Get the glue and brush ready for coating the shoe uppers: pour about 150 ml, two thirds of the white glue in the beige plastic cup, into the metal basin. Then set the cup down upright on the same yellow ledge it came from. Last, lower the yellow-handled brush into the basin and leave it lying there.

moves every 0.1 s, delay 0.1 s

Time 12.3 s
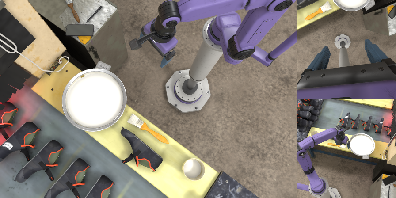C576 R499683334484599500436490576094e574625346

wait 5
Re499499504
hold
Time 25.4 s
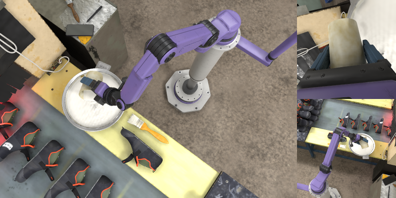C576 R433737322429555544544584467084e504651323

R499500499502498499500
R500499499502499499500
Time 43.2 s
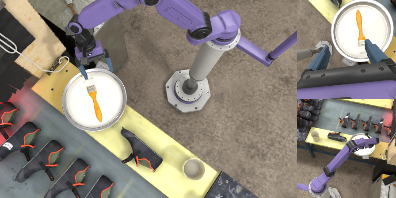C576 R445723330514589456405499469094e496641362

hold
hold
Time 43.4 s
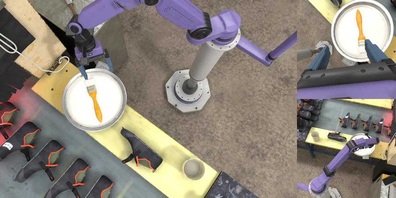C576 R444723330514589456405500469094e496641362

hold
hold
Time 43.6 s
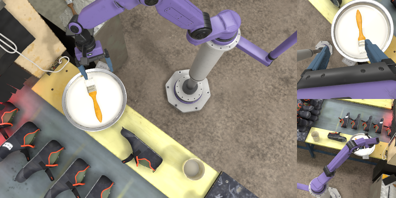C576 R444723330514589456405500469094e496641362

hold
hold
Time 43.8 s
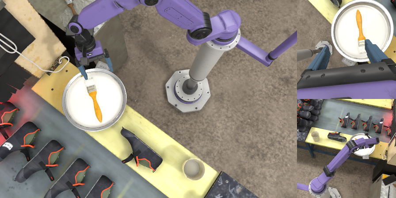C576 R444723330514589456405500469094e496641362

hold
hold
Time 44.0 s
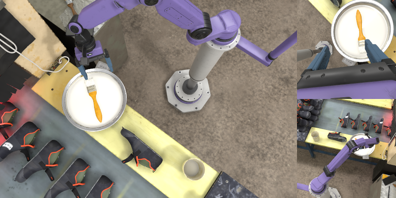C576 R444723330514589456405500469094e496641362

hold
hold
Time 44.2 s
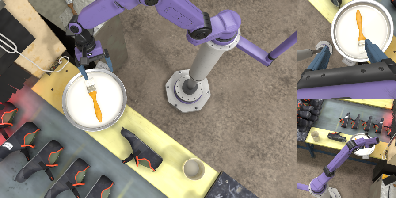C576 R444723330514589456405500469094e496641362

hold
hold
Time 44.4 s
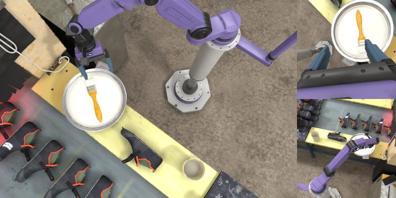C576 R444723330514589456405500469094e496641362

done
